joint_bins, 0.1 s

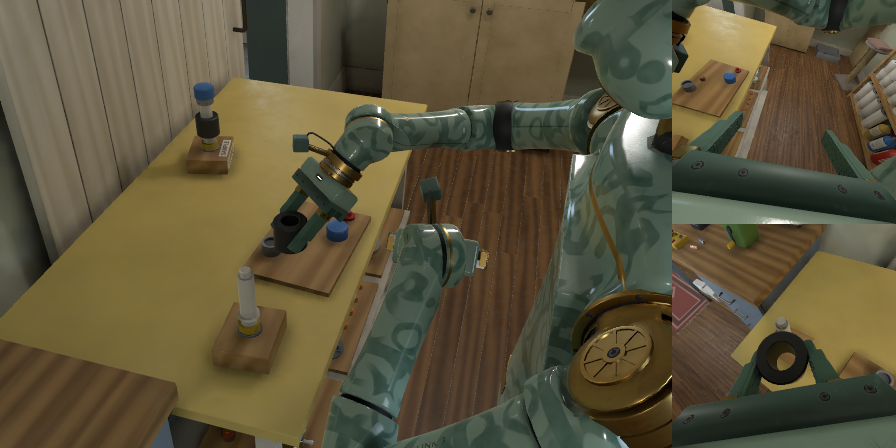R joints 51 47 -51 111 -137 68 -16, 527 -147 222, 47 52 -71, 74 -67 1, 55. L joints 52 13 -72 127 -156 76 -9, 280 -146 260, 5 -81 -58, -100 -7 0, 110. Torso joints 385. Base. Camera 183 651 894, 25 -76 -60, -95 -32 2

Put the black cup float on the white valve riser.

130 124 126 124 126 129 128 104 128 128 128 128 128 128 128 255 128 128 128 128
